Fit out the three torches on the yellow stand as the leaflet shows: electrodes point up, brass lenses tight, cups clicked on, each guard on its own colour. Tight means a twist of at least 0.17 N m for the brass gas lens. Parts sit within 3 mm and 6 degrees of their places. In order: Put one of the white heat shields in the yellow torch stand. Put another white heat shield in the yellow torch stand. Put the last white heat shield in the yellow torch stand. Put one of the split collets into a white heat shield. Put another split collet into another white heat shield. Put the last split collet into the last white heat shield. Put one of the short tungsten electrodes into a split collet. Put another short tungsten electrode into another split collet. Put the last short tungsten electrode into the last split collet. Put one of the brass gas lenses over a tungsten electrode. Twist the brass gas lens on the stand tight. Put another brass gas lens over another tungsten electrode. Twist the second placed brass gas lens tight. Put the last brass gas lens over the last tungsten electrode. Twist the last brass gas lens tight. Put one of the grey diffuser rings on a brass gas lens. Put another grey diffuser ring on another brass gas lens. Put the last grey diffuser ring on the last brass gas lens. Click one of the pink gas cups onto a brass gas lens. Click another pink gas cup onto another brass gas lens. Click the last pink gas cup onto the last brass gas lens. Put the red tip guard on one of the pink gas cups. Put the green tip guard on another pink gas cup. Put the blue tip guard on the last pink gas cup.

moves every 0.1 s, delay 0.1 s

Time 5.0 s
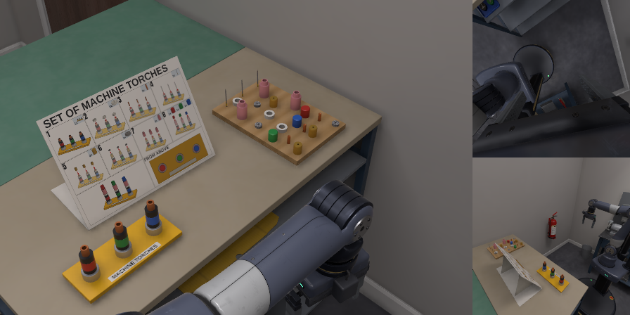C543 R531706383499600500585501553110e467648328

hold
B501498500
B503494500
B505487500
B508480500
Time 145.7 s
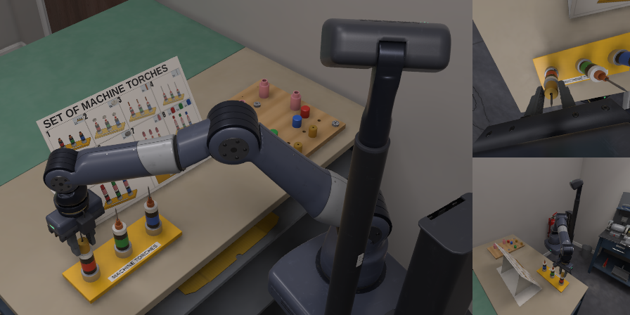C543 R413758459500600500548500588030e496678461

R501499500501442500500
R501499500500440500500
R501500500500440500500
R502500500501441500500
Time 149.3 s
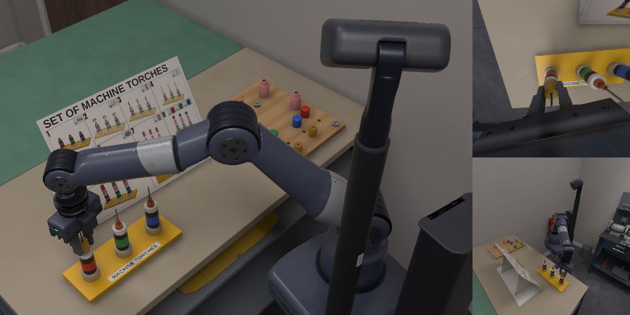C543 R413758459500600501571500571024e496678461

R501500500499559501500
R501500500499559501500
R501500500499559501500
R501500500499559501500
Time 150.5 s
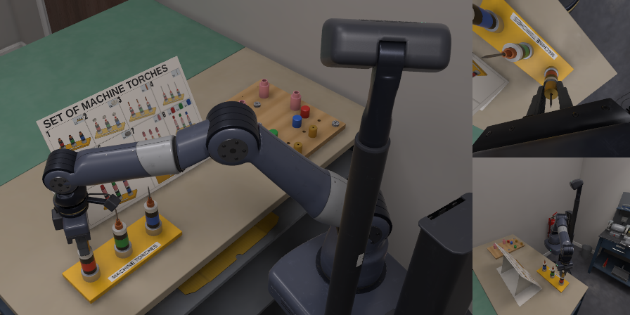C543 R413758459500600500526500404024e495679461

R501500500500475500510
R501500500500451500506
R501499500500441500500
R501498500500440500500
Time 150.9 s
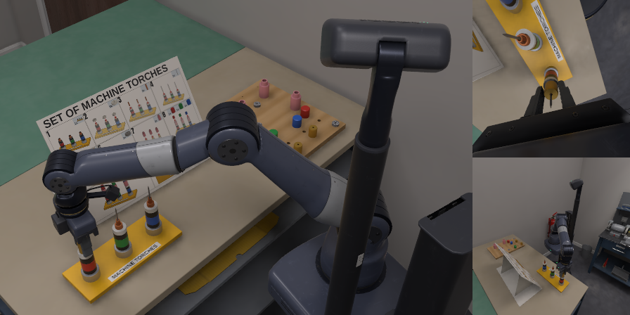C543 R413758459501600500575500434030e495679461

R501499500500441500500
R501499501500441500500
R501499501500441501500
R501499500500441501500
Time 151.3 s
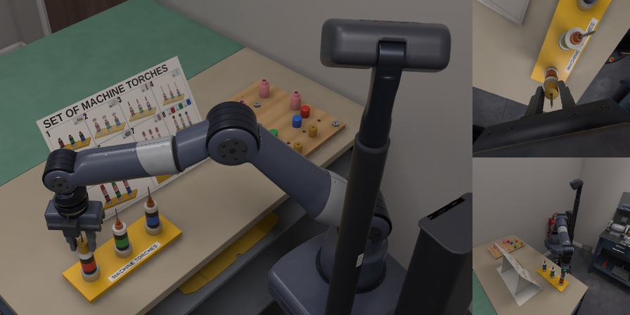C543 R413758459500600500596500528030e496678461

R501499500501441500500
R501499500501440500500
R501499500501441500500
R501499500500440500500
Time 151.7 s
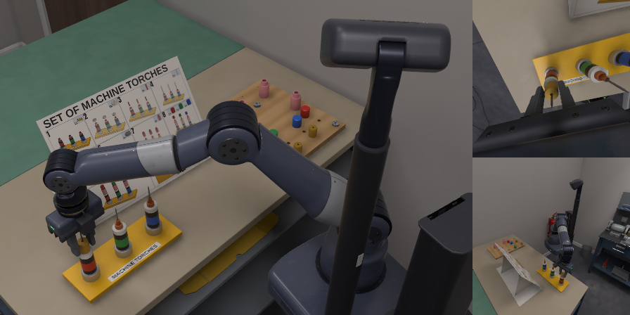C543 R413758459500600500548500588030e496678461

R501499500500442500500
R502500500501441500500
R502499500501441500500
R501499500500441500500
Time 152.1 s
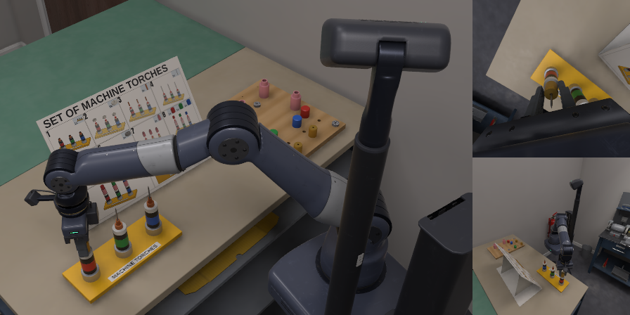C543 R413758459500600500452500588030e496678461

R501499501500442500500
R501500500501440500500
R501499500501441500500
R501499500500440500500
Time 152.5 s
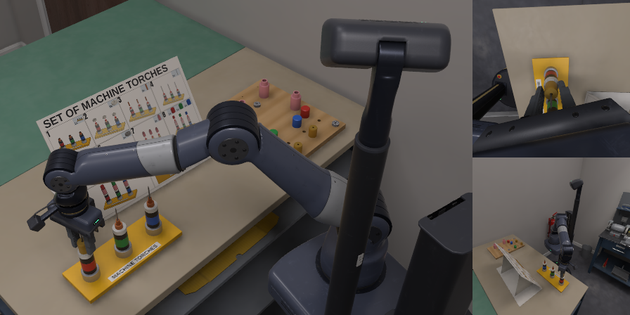C543 R413758459500600500404500528030e495678461

R501499500500442500500
R501499500501441500500
R501499500501441500500
R502499500500441500500
